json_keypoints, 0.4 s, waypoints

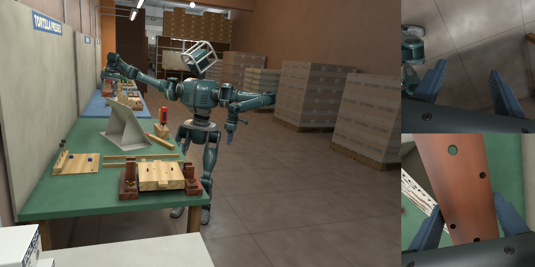R 506 -473 1128, 14 -12 -98, 50 -85 18, 62. L 396 315 891, 1 -1 -100, 100 -4 1, 56. Base. Camera 1939 485 1387, -93 -22 -29, -25 96 8
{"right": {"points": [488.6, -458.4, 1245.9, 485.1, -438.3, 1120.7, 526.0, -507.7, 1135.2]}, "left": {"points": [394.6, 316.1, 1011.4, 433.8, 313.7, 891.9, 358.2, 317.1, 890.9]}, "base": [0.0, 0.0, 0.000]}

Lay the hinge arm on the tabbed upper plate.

{"right": {"points": [501.9, -307.8, 1247.3, 501.2, -294.4, 1123.4, 535.0, -351.7, 1135.4]}, "left": {"points": [394.5, 316.3, 1011.5, 433.8, 313.9, 892.0, 358.2, 317.2, 891.1]}}
